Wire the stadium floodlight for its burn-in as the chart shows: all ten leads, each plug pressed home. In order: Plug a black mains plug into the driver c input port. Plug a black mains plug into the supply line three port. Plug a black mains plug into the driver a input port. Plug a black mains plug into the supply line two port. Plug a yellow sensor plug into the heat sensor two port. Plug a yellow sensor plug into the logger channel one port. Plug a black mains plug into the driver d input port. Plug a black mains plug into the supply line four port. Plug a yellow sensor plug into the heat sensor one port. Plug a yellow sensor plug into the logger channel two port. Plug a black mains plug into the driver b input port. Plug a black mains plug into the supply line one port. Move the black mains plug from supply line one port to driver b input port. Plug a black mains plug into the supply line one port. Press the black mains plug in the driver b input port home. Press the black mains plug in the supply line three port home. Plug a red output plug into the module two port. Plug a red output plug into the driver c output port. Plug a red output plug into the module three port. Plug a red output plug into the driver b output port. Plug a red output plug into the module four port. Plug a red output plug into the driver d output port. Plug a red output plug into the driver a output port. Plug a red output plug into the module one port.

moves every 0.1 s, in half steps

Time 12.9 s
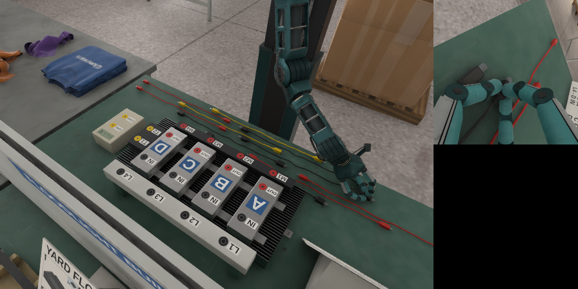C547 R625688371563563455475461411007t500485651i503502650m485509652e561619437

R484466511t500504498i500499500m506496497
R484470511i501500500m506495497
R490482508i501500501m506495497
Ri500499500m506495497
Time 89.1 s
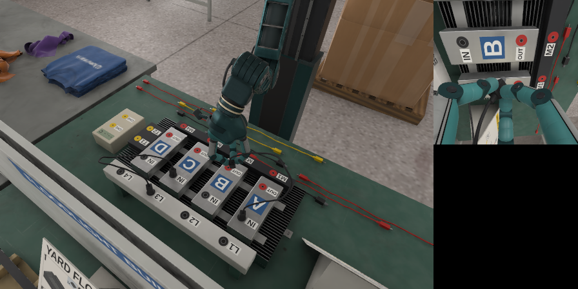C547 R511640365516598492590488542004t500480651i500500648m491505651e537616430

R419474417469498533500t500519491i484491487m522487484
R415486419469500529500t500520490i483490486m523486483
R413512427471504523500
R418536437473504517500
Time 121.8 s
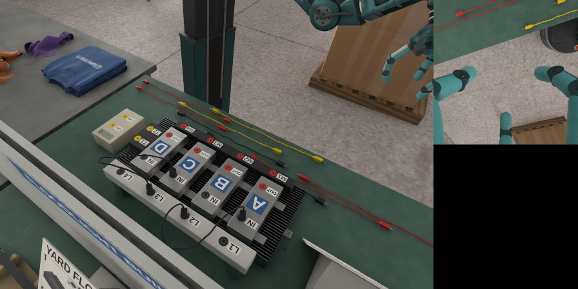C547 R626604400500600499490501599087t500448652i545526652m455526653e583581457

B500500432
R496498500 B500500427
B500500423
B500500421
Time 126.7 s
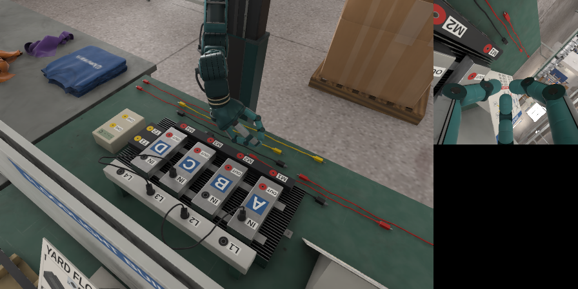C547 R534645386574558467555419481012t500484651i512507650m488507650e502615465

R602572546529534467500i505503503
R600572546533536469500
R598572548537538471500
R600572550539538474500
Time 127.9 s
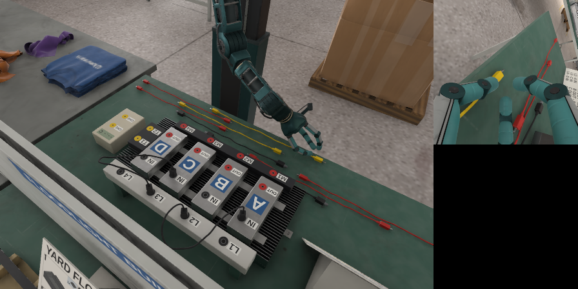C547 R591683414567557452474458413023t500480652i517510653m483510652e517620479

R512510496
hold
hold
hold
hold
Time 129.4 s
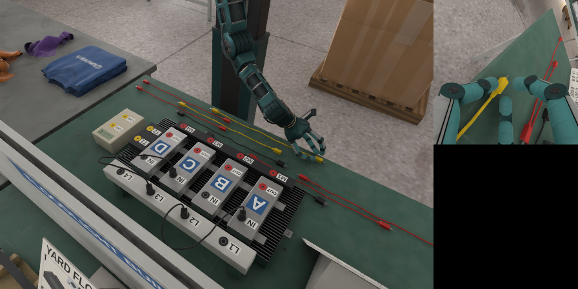C547 R595688411567557452473459413023t500480652i517510653m483510652e521617473

R508518494
R506514496
R504510496
R502510498
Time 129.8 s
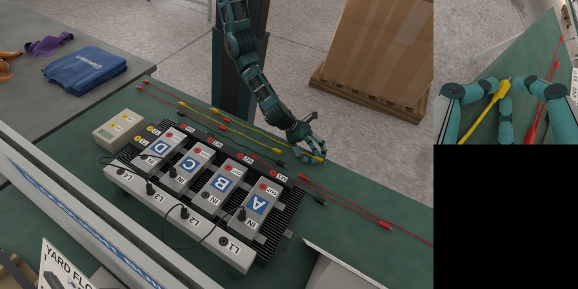C547 R596690411567557452472459413022t500481652i517510653m483510652e523615470

R502510498t500503501i495497500m503498501
hold
Rt500503501m503498501
Rt500499500i495497499m499500500
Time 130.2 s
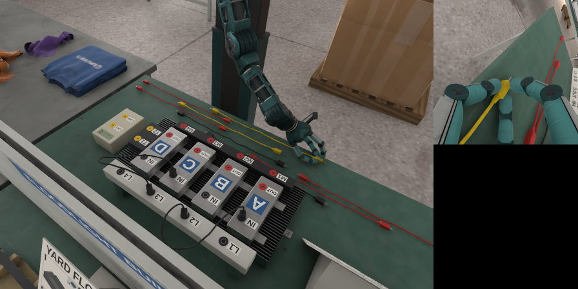C547 R596690410567557452472459413014t500485652i513508653m486508652e524614470

Ri495497500
Rt500498500
Ri496498500
Ri495497500
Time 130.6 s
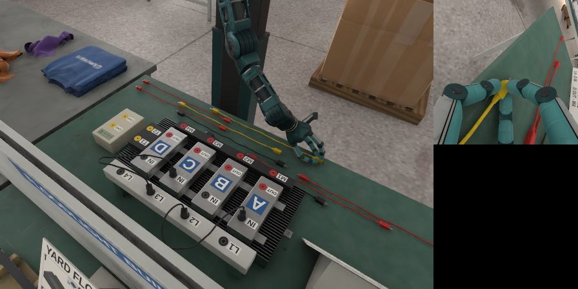C547 R596690410567557451472459413011t500484651i508505653m486508652e524614470

Rt500499501i498499499m501500500
Rt500502499i495497496m504498498
Rt500505498i492495494m508495496
Rt500507497i492495494m510494495
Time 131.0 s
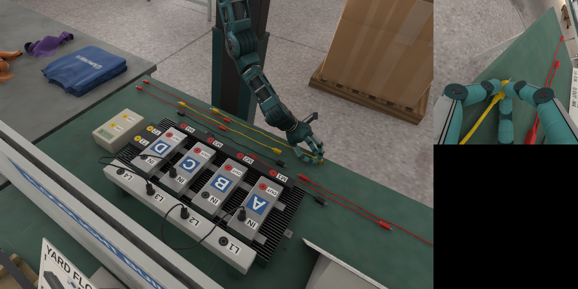C547 R597691410567557451472459413007t500485651i504503651m487507651e524614469

R498502502i493496496
R496496504
R492486508
R486476511t500503499i498499499m505497498
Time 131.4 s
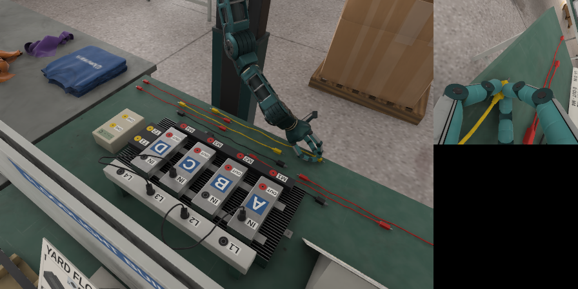C547 R595689411566557452472459413005t500485651i503502650m487507651e522616472

R481468513m505497497
R481468513t500504498m505496497
R488476510i499499500m505496497
R494490504
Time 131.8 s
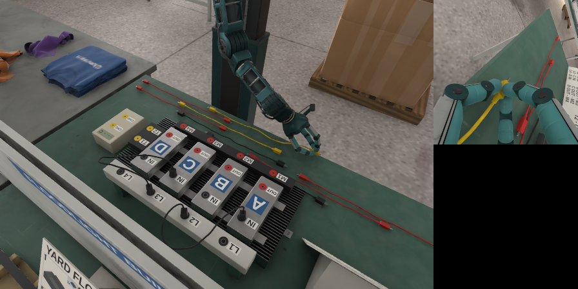C547 R592683413566557452472459413006t500485651i503502650m487507651e517619478

hold
hold
hold
Rt500509495i493496495m511492493
Rt500516491i485491488m520487486
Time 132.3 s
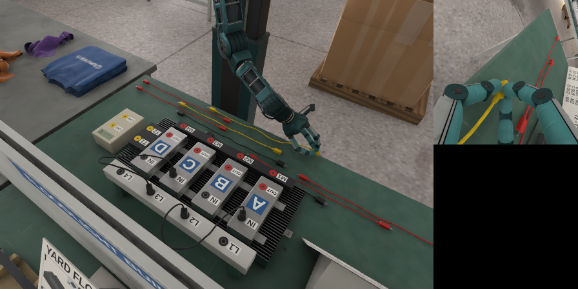C547 R592683413566557452472459413005t500485651i503502650m487507651e517619479

Rt500519489i482489485m523485483
Ri483490486m523485483
Ri484490488m522485484
Ri485491488m522485483
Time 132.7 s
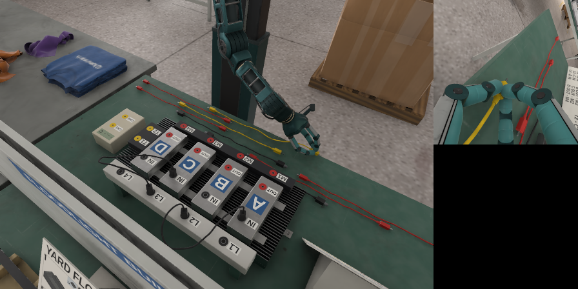C547 R592683413566557452472459413002t500486650i501501649m488507651e517619479

Rm522485483
Rm522485483
Ri486491489m522485483
Ri486491489m522484483
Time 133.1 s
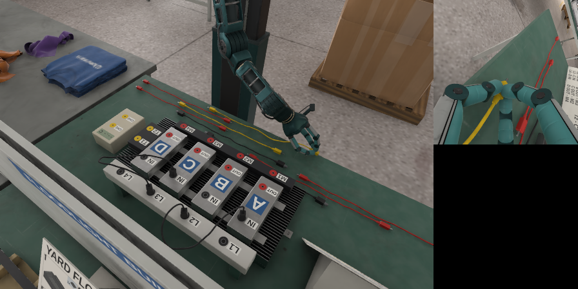C547 R592683413566557452472459413002t500486650i501501649m488507651e517619479

R500500502i486491489m522484483
Ri486491489m522484483
Rm522484483
Rt499519489i486491490m522484483
Ri487491490m522484483
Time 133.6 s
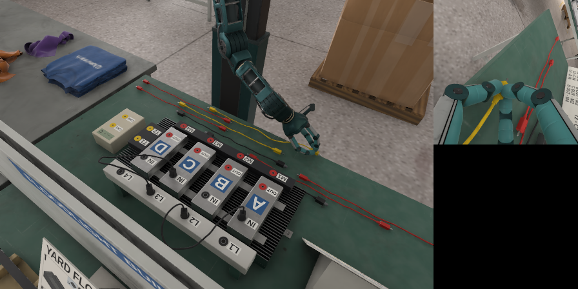C547 R592683414566557452472459413002t500486650i501501649m488507651e517619479

Ri487491490m522483483
R484494497506506498500t499519489i487491490m522483483
R456484492516516493500t499519489m522483483
R426472487526528489500i487492490m522483482
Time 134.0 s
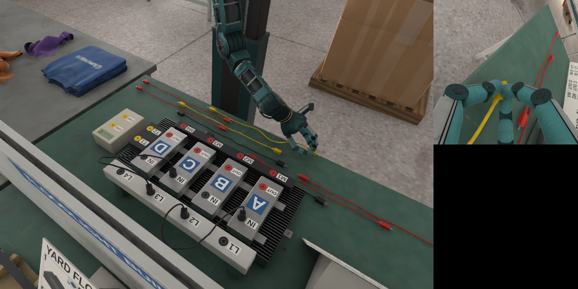C547 R588682413565559451467464413002t500486650i501501649m488507651e515620480

R402462488537536487500i487492490m522483482
R390456488541542486500t499522486i484490487m525481479
R384454489545546486500t499524484i481488484m528479475
R384454489547550486500t499527482i478486481m530478472
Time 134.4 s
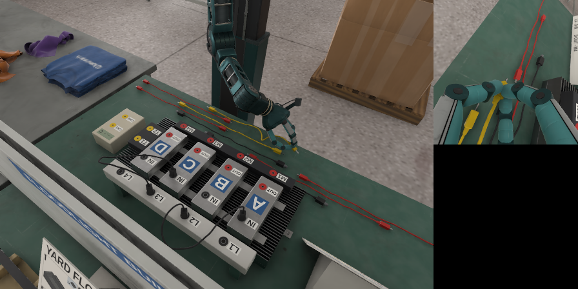C547 R569675410558565451444488418002t500487650i501501649m488507650e507623487

R384452489547550486500t499526482i479487481m530478472
R384452489547550488500t499526482i479487482m530478472
R382450487545552488500t499526482i479487482m530478471
R382450485543552488500t499526482i480487482m530478471
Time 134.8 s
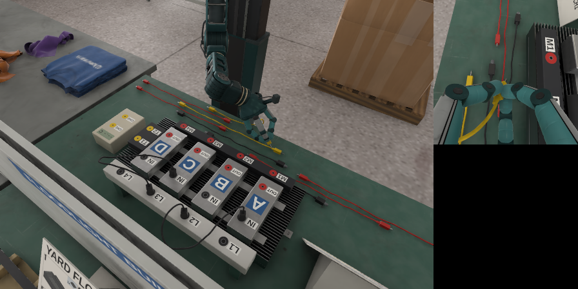C547 R542664408547577457417522448001t500487650i501500649m489507650e502623489

R382452487540552490500t499526482i480487482m530478471
R382454489538552490500t499527482i480487483m530478471
R380456491538552490500t499527482i480488483m530477471
R378460495536552489500t499527482i480488483m530477471
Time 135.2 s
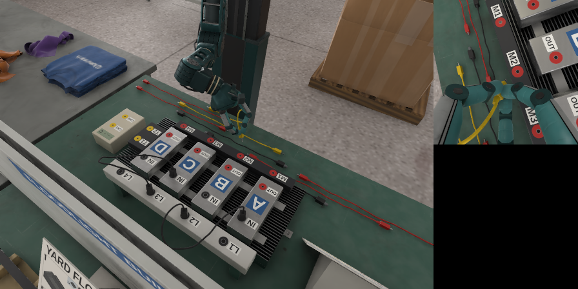C547 R517654406539585465408538490001t500487650i501500649m489507650e497623487

R376466501536552489500t499527481i481488483m530477470
R376472509535554487500t499527481i481488483m530477470
R375478517535554487500t499527481m530477470
R375486525535554487500t499527481i481488484m530477470
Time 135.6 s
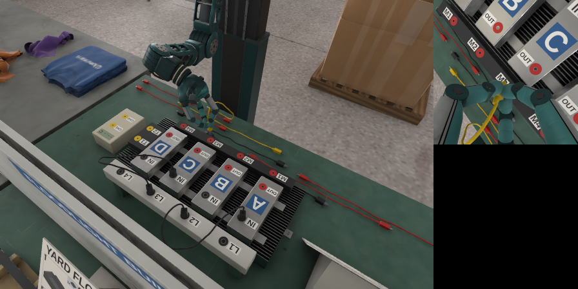C547 R491648408535590473416543533001t500487650i501500649m489507650e490621484

R377494533535554487500t499527481i481488484m531477470
R378504541535554485500t499527481i481488485m531477470
R382514545533554485500t499527481i482488485m531477470
R386526550533554487500t499527481i482488485m531477470
